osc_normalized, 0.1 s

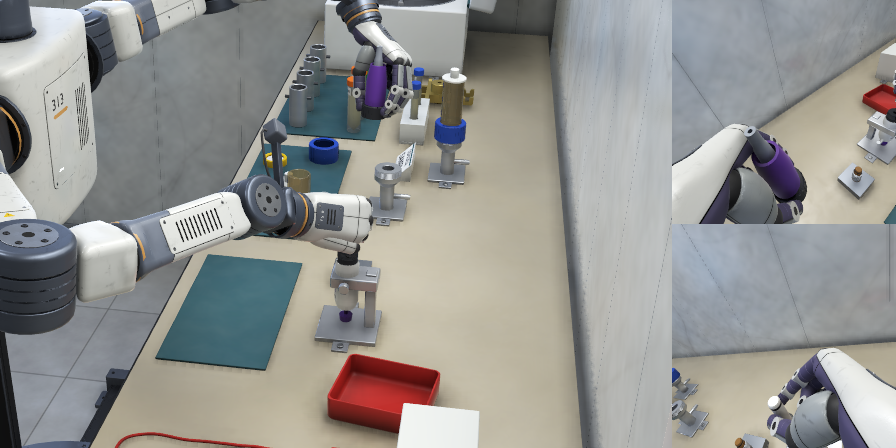R 551 -53 193, 0 84 -54, 100 1 1, 4, tips 15 32 124, 16 57 125, 7 44 68, -10 41 61, -21 40 55. L 550 255 236, -13 -39 -91, -94 34 -1, 31, tips 14 -23 124, 24 -70 125, 6 -70 125, -10 -43 55, -22 -42 50. Camera 712 -1379 897, -12 87 -47, 99 15 2

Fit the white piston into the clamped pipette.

[-0.003, 0.000, -0.004, 0.000, 0.000, 0.000, 1.00, 0.000, 0.000, 0.000, 0.000, 0.000, 0.000, 0.000, 0.000, 0.000, 0.000, 0.000, 0.000, 0.000, 0.000, 0.000, 0.000, 0.000, 0.000, 0.000, 0.000, 0.000, 0.66, 0.000, 0.000, 0.000, 0.000, 0.000, 0.000, 0.000, 0.000, 0.000, 0.000, 0.000, 0.000, 0.000, 0.000, 0.000]
